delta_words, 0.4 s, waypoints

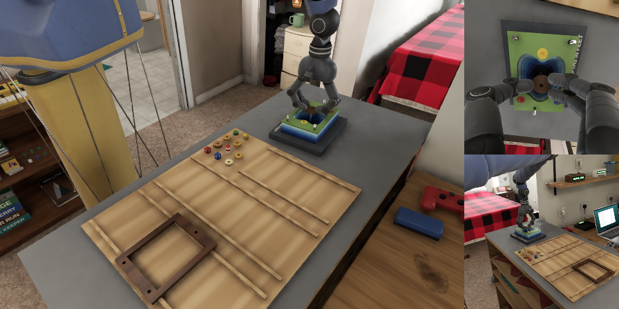R 234 493 825, 0 100 1, -81 0 59, 24, tips 0 -25 159, 15 20 160, -15 22 160. Camera 1438, -2 63 78, 100 4 0

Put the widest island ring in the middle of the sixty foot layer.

R down 6 tipaway 0 close 15t500505498i500497499m500494497
